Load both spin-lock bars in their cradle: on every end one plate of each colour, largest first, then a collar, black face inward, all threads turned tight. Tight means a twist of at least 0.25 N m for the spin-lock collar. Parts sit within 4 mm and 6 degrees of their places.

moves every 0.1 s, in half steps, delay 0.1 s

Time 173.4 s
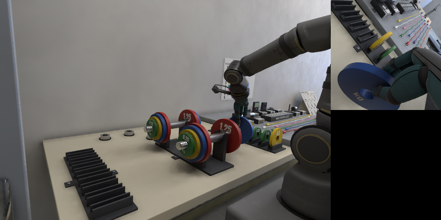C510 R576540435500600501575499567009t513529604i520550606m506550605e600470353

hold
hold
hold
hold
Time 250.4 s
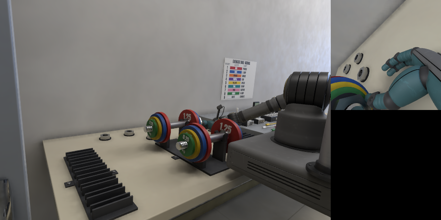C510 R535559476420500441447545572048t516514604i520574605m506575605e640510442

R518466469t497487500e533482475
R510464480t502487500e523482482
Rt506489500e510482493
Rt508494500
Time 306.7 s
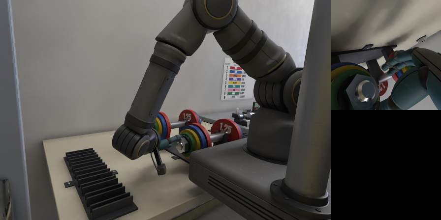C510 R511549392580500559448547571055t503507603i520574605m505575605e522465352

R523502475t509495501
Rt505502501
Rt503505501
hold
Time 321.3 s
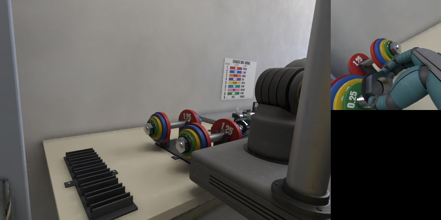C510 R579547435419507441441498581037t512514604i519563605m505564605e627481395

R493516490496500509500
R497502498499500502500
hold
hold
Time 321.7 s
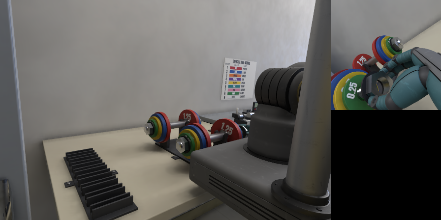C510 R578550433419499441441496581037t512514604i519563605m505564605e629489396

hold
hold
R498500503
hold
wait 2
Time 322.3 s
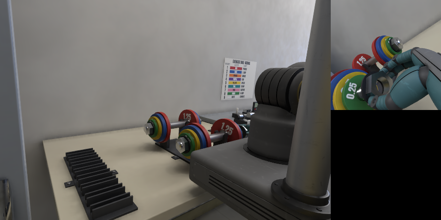C510 R578550433419500441441496581037t512514604i519563605m505564605e629489397

R487500493500502500500
R479500488499502502500
R477498484499502502500
R482500487494502495500
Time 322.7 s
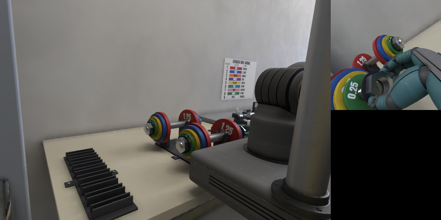C510 R576550432419499442442496581037t512514604i519563605m505564605e629488396

R487500493464500474500
R492500497432500451500
R496500499412500434500
R496500499404500428500
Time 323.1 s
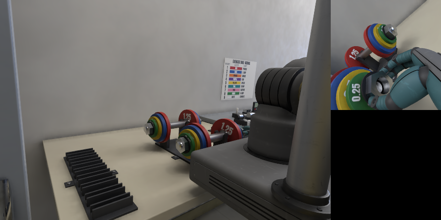C510 R574550431418499442444529578037t512514604i520563605m505564605e626481397

R496500499402498427500e412416530
R497500500402498427500
R498500499402500427500
R498500499407500431500
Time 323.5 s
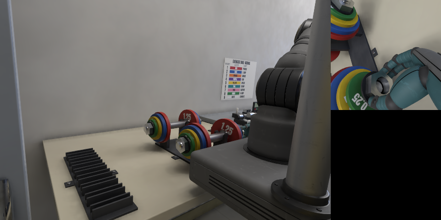C510 R574550431418500442477591534037t511514604i520563605m505564605e607463404

R500500503436500452500
R502500504t504517497
R505500503492498494500
hold
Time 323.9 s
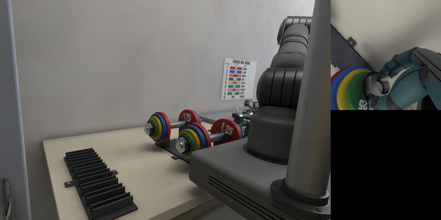C510 R574550431418502442497600507037t511514604i520563605m505564605e600461408

R502500504
R502500504500500500500
hold
Rt502513498i499494499m500493498
Rt501505500i500498500m500498500
Rt500499500i500501500m500501500
Rt500499500i500501500m500501500
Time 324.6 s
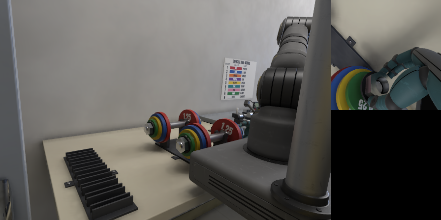C510 R574550431419501442497600506039t512513605i520564605m505564606e600462408

Rt500498500i500502500m500502500
Rt500498500i500502500m500502500
Rt500495500i500506500m500506500
Rt500492500i500509500m500509500
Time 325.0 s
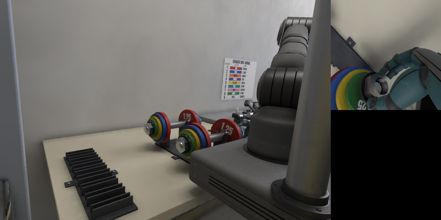C510 R574550431419501442497600506044t512510605i520566605m505567606e600462408

Rt501494500
hold
hold
hold
R499500502505500504500
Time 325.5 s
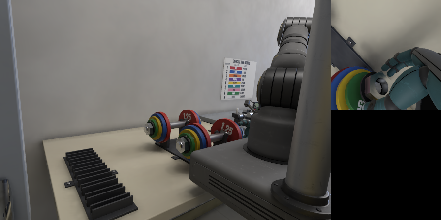C510 R574550431419501442497600506057t513504605i520574605m505574606e600462408

R498498499531500522500
R497496498561498546500
R498496496582498561500
R497498500588498566500
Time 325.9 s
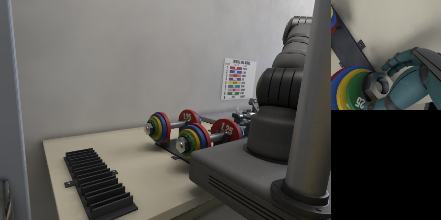C510 R574550431419500441479593529057t513504605i520574605m505574606e603462406

R491500516588500566500e583558471
R482498532583500562500e577574482
R475494539558500542500
R472492539
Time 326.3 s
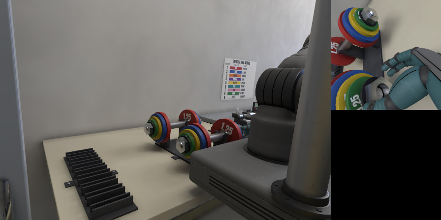C510 R572550434420500440449551569060t513501604i520574605m505574606e617471401

R469502539t500505500
R469516539t498508501
R475532529t496510501
R484542518t494510500
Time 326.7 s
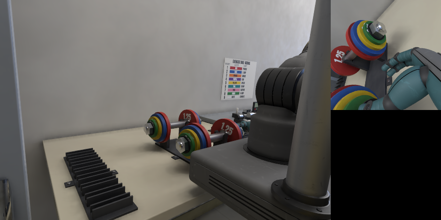C510 R567550440420500441447544572062t518500604i520574605m505574606e619476403

R497546500500500500500t492508500
R506544485t490503499
R515532472
R521518464t493496499
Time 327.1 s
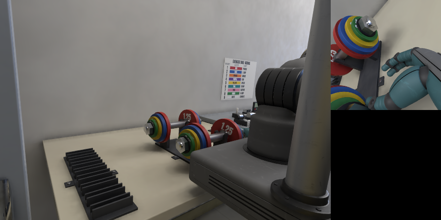C510 R566558440419500441447544573050t513512604i520574605m505574606e620482406

R524498460t496494500
R525482461t498491500
R517466470t502490500
R507456483t505490500
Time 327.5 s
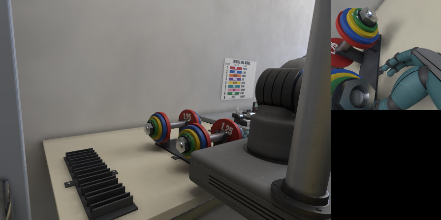C510 R571557434419500441447544573052t505510604i520574605m505574606e622481403

R494454501t507491500
R486460517t509495501
R476472530t510499501
R470488538t509502501
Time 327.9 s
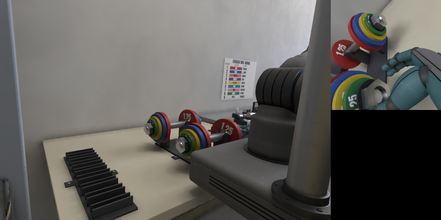C510 R570549434420500441447543572065t510496604i520574605m505574606e620474401

R469506539t507505501
R470524535t503507501
R480536525t499509501
R489544512t496510501
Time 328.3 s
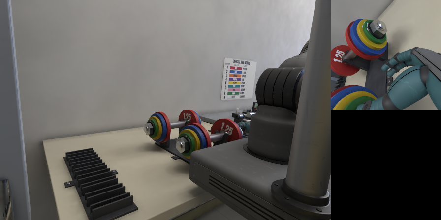C510 R565552440420500440446544572062t521499604i520574605m505574606e618478405

R502544494t495508500
R511540478t493504500
R519524467t491500499
R524510460t490497499
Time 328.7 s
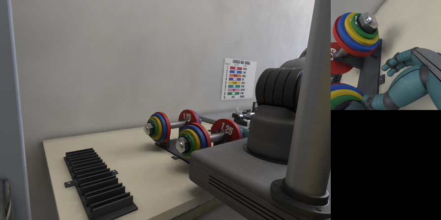C510 R566559438419500441447544572049t517513604i520574605m505574606e620482406

R525490459t491493499
R521472464t495489500
R513460475t500486500
R503454490t505487501
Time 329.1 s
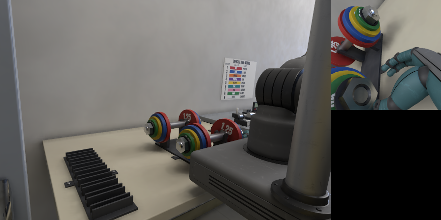C510 R570556432419500441447544573051t504510603i520574605m505574606e621480403

R490456507t508491501
R481464523t510496501
R473480535t510500501
R469496539t509504501
